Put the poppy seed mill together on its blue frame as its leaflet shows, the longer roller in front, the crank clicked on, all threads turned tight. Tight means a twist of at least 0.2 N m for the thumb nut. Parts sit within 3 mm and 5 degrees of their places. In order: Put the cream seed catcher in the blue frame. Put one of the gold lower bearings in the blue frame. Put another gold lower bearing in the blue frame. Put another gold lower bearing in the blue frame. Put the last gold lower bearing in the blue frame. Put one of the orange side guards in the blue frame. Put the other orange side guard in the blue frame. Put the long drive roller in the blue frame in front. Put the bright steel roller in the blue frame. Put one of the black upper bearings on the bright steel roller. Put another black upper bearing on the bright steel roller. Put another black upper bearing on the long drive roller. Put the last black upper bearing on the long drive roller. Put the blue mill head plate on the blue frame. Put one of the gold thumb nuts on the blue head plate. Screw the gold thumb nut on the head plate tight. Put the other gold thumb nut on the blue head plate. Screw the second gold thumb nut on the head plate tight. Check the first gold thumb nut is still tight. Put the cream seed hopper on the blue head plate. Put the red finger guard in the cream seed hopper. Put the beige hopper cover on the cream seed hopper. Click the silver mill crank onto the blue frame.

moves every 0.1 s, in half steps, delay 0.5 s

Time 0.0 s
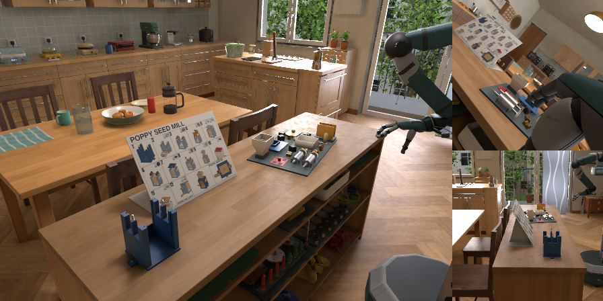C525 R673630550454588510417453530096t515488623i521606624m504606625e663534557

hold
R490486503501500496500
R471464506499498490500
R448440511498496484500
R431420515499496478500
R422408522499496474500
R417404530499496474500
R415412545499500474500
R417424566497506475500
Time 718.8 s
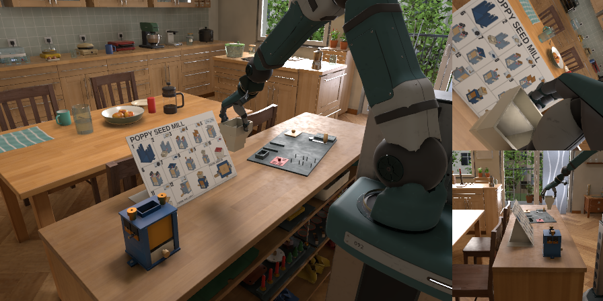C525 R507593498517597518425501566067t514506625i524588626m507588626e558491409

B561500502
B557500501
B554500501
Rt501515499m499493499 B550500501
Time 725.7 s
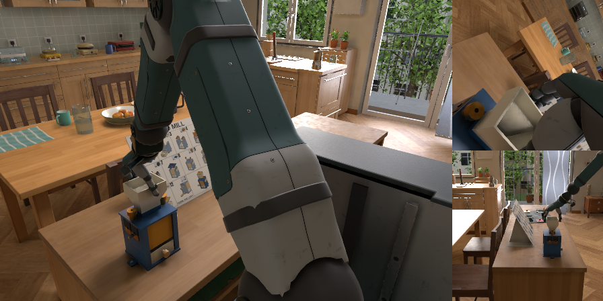C525 R446612434518597518427501568086t515496625i524597626m506597625e491500351

R500446498
R500468500
R500490502
R500498502
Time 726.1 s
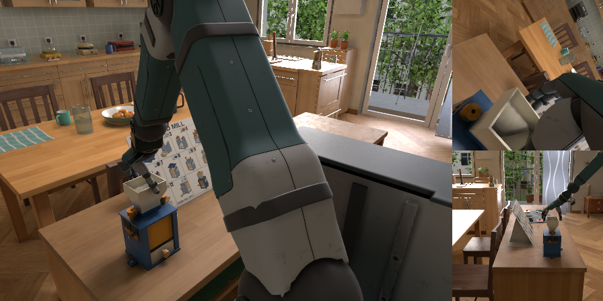C525 R446608434518597518427501568088t515495625i524598626m506598625e491499350

hold
R498498500
R490496501497508506500
R480492501492518515500
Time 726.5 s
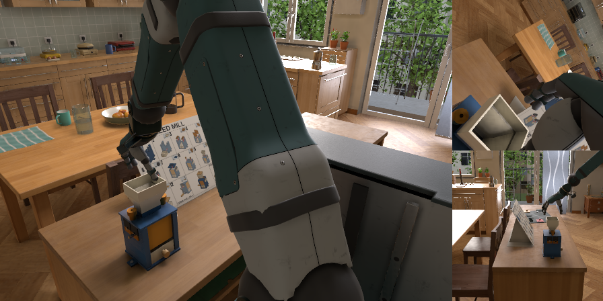C525 R446600433518597518427501568088t515495624i524598626m506598625e494495345

R470488500485530522500
R464484499482536526500
R462482501482536526500
R464484501483534524500
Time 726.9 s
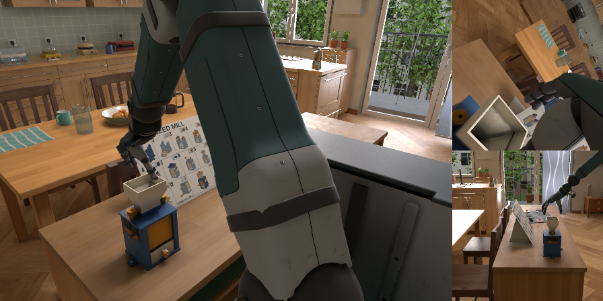C525 R445599434517597517427500569088t515495624i524598626m506598625e494495345

R470488500485528520500
R478492499490520515500
R490496499495510507500
hold
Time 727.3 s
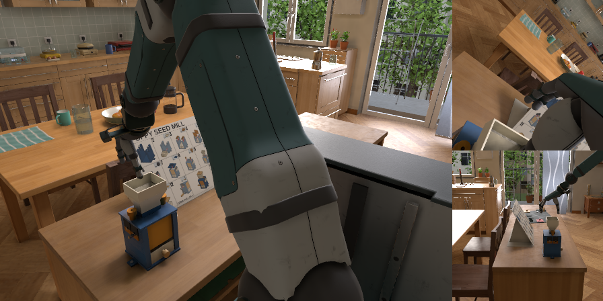C525 R438596433503600504445498584088t515495624i524598626m506598625e492495345

hold
hold
Rt500499500i499501500m500494499
Rt500497500i496504500m499472492
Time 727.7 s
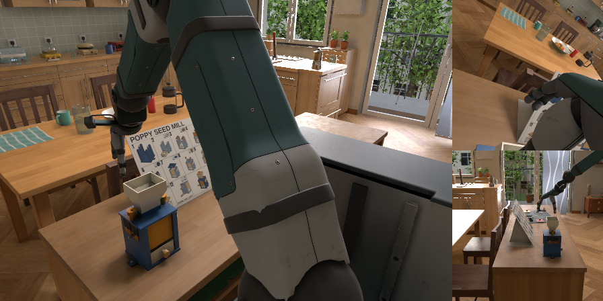C525 R432594433489599495462500593088t515495624i524598626m506598625e491496346

Rt500494499i493506499m499452472
Rt500494498i493505498m500457456
Rt500496499m502477461
Rm501493482
Rm500498493
Rm500500496
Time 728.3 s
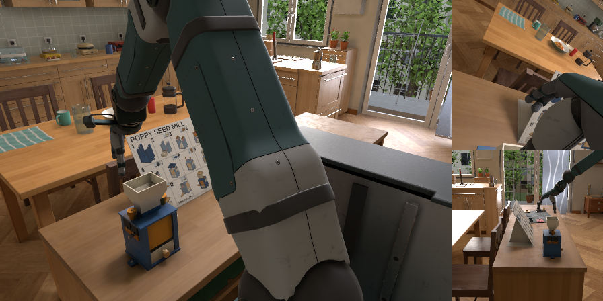C525 R432594433489599495462500593085t515494624i523601625m506587623e491496346

hold
B497500500
B492500500
B486500500
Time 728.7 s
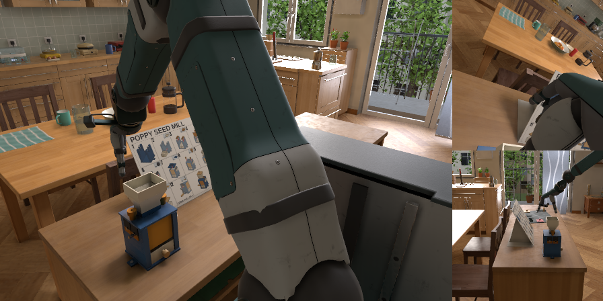C525 R432594433489599495462500593071t515488623i516603625m506544578e491496346

B480500500
B474500500
B468500500
B463500500
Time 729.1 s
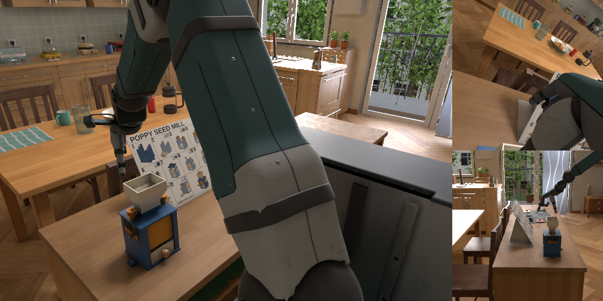C525 R432594433489599495462500593071t515488623i516603625m506544574e491496346

B458500501
B453500501
B449500501
B445500500
